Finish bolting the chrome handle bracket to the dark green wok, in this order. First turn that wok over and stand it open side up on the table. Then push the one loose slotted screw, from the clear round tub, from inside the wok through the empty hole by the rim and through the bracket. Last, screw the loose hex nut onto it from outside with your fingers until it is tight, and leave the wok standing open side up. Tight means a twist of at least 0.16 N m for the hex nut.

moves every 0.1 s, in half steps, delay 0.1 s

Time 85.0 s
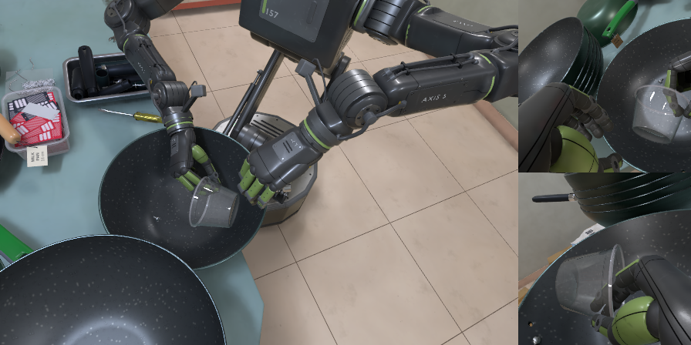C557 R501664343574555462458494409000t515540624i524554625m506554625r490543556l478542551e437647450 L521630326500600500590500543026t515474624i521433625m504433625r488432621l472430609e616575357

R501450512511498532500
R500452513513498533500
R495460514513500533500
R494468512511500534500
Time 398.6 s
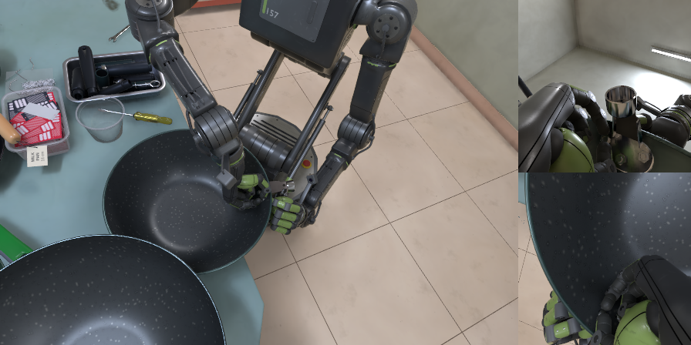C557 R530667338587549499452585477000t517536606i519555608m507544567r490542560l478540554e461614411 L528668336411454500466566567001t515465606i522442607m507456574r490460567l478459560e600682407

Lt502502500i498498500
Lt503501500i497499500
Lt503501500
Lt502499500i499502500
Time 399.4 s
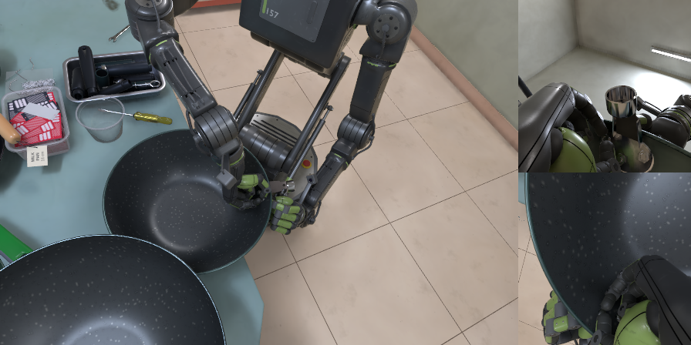C557 R530667338587549499452585477000t517536606i519555608m507544567r490542560l478540554e461614411 L528668336411454500466566567000t519465606i519444608m507456574r490460567l478459560e600682407

hold
hold
hold
Lt499497499
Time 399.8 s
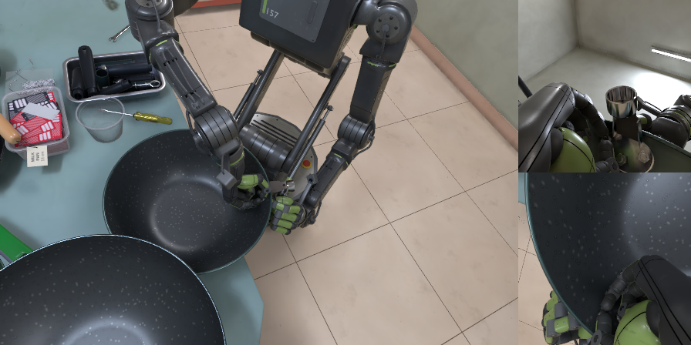C557 R530667338587549499452585477000t517536606i519555608m507544567r490542560l478540554e461614411 L529668336411454500466566567000t518464606i519444608m507456574r490460567l478459560e600682407

hold
hold
hold
Lt499501500i500501499
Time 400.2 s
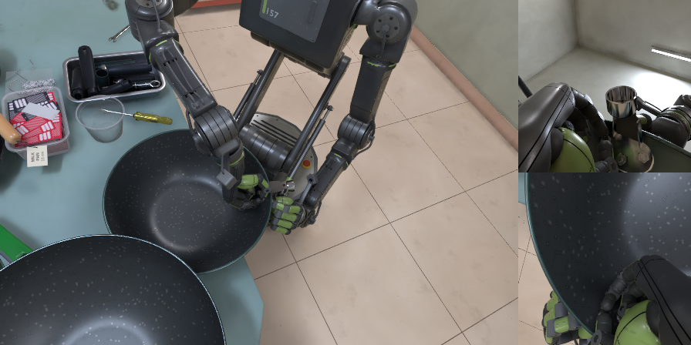C557 R530667338587549499452585477000t517536606i519555608m507544567r490542560l478540554e461614411 L529668336411454500466566567000t517464606i519444608m507456574r490460567l478459560e600682407

Lt500502500i501498499
Lt500503500i501496499
hold
Lt501502500i499498500
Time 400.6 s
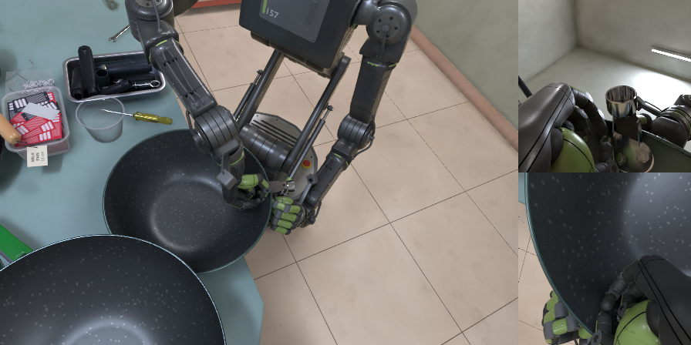C557 R530667338587549499452585477000t517536606i519555608m507544567r490542560l478540554e461614411 L528668336411454500466566567003t517466606i520441607m507456574r490460567l478459560e600682407

hold
Lt502501500
Lt501500500i499501500
Lt501498500i500503500
Lt500496499i500506499
Lt500494499i501507499
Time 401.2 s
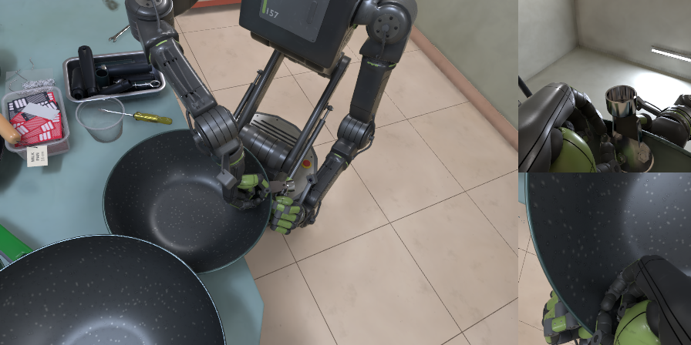C557 R530667338587549499452585477000t517536606i519555608m507544567r490542560l478540554e461614411 L528668336411454500466566567003t519467606i519442607m507456574r490460567l478459560e600682407

Lt499496499
hold
hold
hold
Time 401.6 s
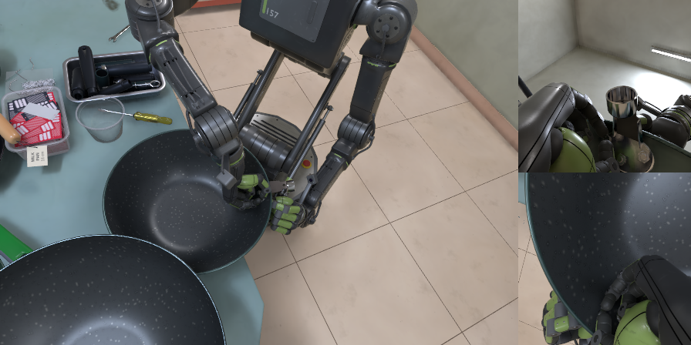C557 R530667338587549499452585477000t517536606i519555608m507544567r490542560l478540554e461614411 L529668336411454500466566567000t518464605i519444608m507456574r490460567l478459560e600682407

hold
hold
hold
hold
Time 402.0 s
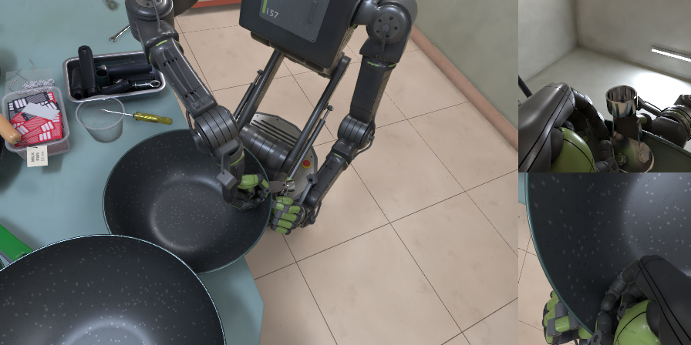C557 R530667338587549499452585477000t517536606i519555607m507544567r490542560l478540554e461614411 L529668336411454500466566567000t518465605i519444608m507456574r490460567l478459560e600682407

hold
Lt500498500i500502498
Lt501501500i500498499
Lt501503500i500495499
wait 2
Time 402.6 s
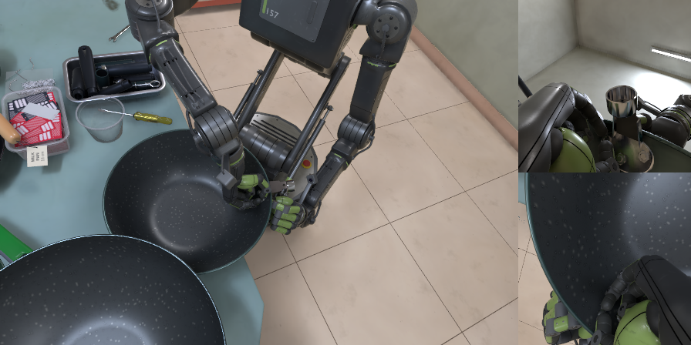C557 R530667338587549499452585477000t517536606i519555608m507544567r490542560l478540554e461614411 L528668336411454500466566567002t518465605i519442607m507456574r490460567l478459560e600682407

Lt499501500
hold
Lt501500500
Lt500500501i500499500l500501500
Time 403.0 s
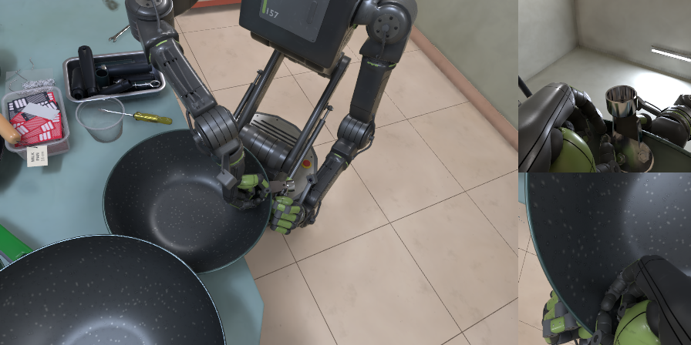C557 R530667338587549499452585477000t517536606i519555608m507544567r490542560l478540554e461614411 L528668336411454500466566567005t518467605i519439607m507456574r490460567l478459560e600682407

Lt499501501i499498501m500501500r500500499
Ll501501499
Lt499495500i500504500
Lt500495500
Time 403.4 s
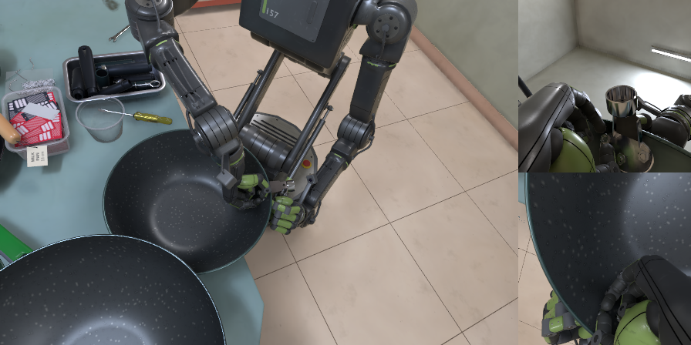C557 R530667338587549499452585477000t517536606i519555608m507544567r490542560l478540554e461614411 L528668336411454500466566567006t517468606i518438608m507456574r490460567l479460560e600682407

Li500505500
Lt500502500i500505500
Lt500502499i500501499r500500499
Lt500500498i500501498m500500497r500500497l500500498
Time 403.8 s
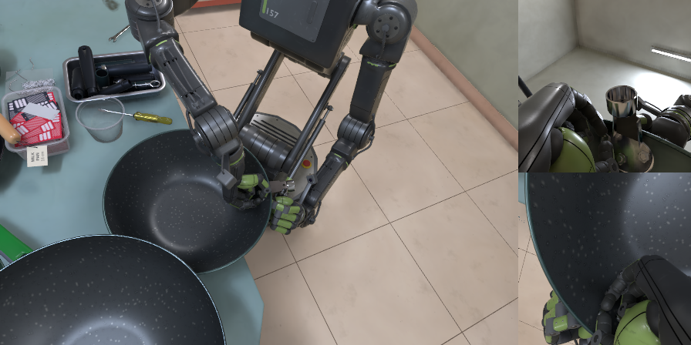C557 R530667338587549499452585477000t517536606i519555608m507544567r490542560l478540554e461614411 L529668336411454500466566567001t517465606i518443608m507457574r490460566l479461559e600682407

Li500501498
Lt501498499i501503499m500500497r500500497l500500497
Lm500500497r500500497
Lt500498500m500500497l500500498
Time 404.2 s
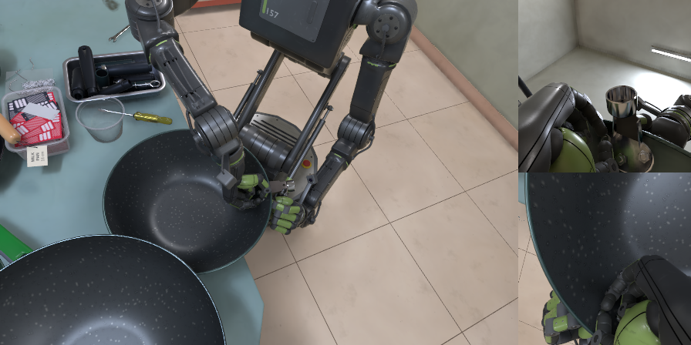C557 R530667338587549499452585477000t517536606i519555608m507544567r490542560l478540554e461614411 L528668336411454500466566567000t518465605i519443607m507457571r490460563l479460557e600682407

Li500502499m500500497r500499498l500499498
hold
Lr499499499
hold
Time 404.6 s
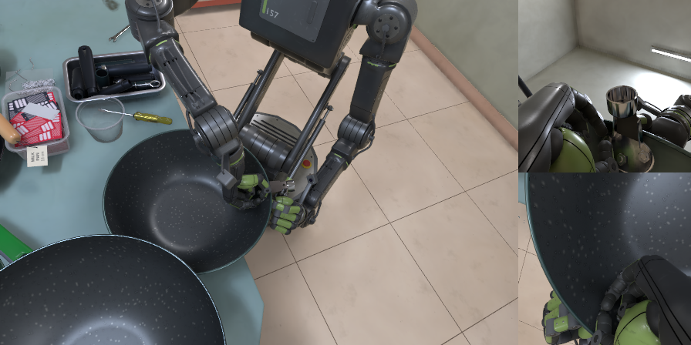C557 R530667338587549499452585477000t517536606i519555608m507544567r490542560l478540554e461614411 L529668336411454500466566567000t517464605i519443607m507457568r490459560l479459555e600682407

hold
hold
hold
hold
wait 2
